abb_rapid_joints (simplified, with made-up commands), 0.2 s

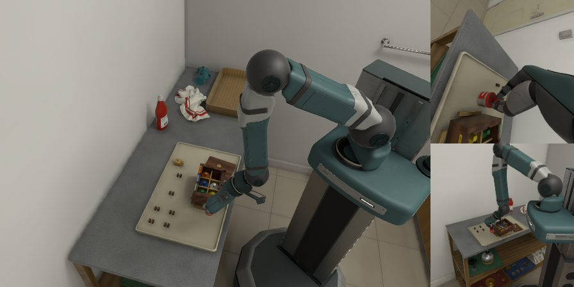R joints 40 57 134 -53 -51, 361 -275 122, -11 -52 -85, 99 -3 -10, 1, tips 15 35 124, 16 56 126, 6 45 63. Torso joints 771. Base. Camera 810 160 1047, -51 -49 -70, -74 67 6
MoveAbsJ [40.2,57.3,133.8,-53.3,-50.5], v10, fine, tool0;
g_MoveTo 0.8;
Set_thumb [15.2,34.6,124.1];
Set_index [16.1,55.5,125.6];
Set_middle [6.2,45.4,63.3];
Set_torso [771.2];
Set_base [0.0,0.0,0.0];

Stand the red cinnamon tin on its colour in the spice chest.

MoveAbsJ [44.7,52.8,136.9,-51.9,-50.5], v200, fine, tool0;
g_MoveTo 0.0;
Set_thumb [16.3,46.2,120.1];
Set_index [18.1,43.2,121.0];
Set_middle [6.2,45.4,63.0];
